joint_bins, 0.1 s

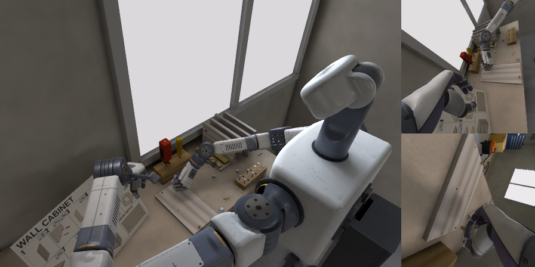R joints 46 19 -72 73 89 -40 -133, 570 63 69, 66 46 -59, -70 66 -26, 0, tips 18 35 106, 19 53 108, 7 44 67, -10 41 60, -22 40 54. L joints 84 81 -85 119 98 -54 -15, 461 284 319, 0 0 -100, -64 77 0, 26, tips 15 -26 125, 24 -67 125, 6 -67 125, -10 -40 66, -21 -39 60. Torso joints 920. Base. Camera -71 545 1031, 54 -55 -64, -69 -73 4

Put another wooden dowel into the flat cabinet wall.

122 123 136 122 135 136 119 0 128 128 128 128 128 128 128 128 128 128 128 128 128 128 128 128 128 128 128 128 128 128 69 128 128 128 128 128 128 128 128 128 128 128 128 128 128 128 128 128 128 128
